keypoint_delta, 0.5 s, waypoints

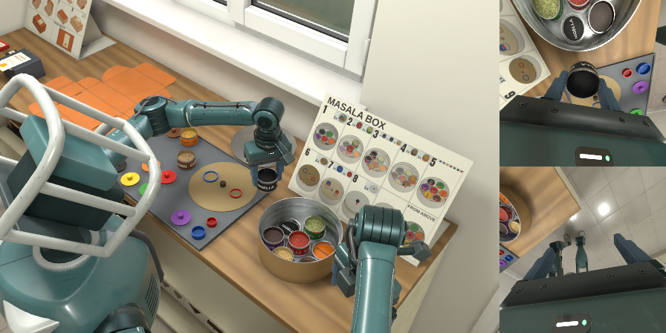R 184 745 439, 0 100 0, 43 0 -90, 110. L 44 887 894, 0 100 0, -95 0 -31, 55. Base. Camera 1035, 0 69 73, 100 0 0

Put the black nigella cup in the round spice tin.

R500500500 L559513447508501503497501499
